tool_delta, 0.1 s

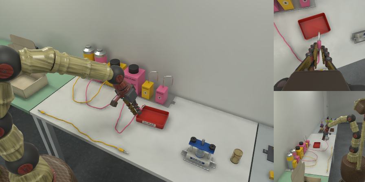R 0 789 816, 34 93 16, 73 -16 -67, 12. Base. Camera 954, 0 63 78, 100 0 0

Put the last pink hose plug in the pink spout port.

R534489538507491494488 B500500500
